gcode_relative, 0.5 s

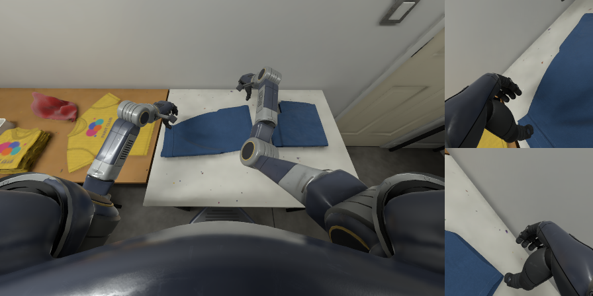R 707 -115 912, 15 1 -99, 92 36 15, 60, tips 15 9 124, 21 84 125, 4 84 126, -13 84 122, -28 87 109. L 524 232 921, 10 0 -99, -97 20 -10, 60, tips 15 -9 124, 21 -84 126, 4 -85 125, -13 -85 122, -28 -87 109. Base. Head 0 63. Camera 97 1 1474, 45 0 -89, 0 -100 0

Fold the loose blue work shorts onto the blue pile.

T1 G91 G1 X-25.4 Y-2.5 Z12.4 A-1.1 B3.0 C9.2 S59.8
T2 G91 G1 X-59.7 Y-19.4 Z13.1 A0.5 B3.5 C-5.8 S60.1
